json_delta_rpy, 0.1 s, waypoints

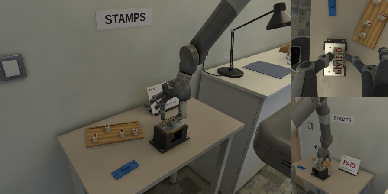R 520 103 115, 3 35 -94, 100 0 3, 32, tips 0 -30 175, 30 114 165, 0 25 178, -30 109 169. Base. Camera 0 613 599, 71 -53 -47, -59 -81 2

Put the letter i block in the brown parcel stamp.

{"arm": {"position": {"x": 0.0, "y": 0.1, "z": -0.2}, "rotation": {"roll": 0.2, "pitch": -0.2, "yaw": -0.9}, "grip": 0.22, "thumb": {"thumb_x": 0.0, "thumb_y": -1.5, "thumb_z": 0.0}, "index": {"index_x": 0.0, "index_y": 10.0, "index_z": -8.0}, "middle": {"middle_x": 0.0, "middle_y": 0.5, "middle_z": -0.5}, "ring": {"ring_x": 0.0, "ring_y": 14.0, "ring_z": -10.0}}, "base": {"forward": 0.1, "left": 0.0, "turn_left": 0.1}}
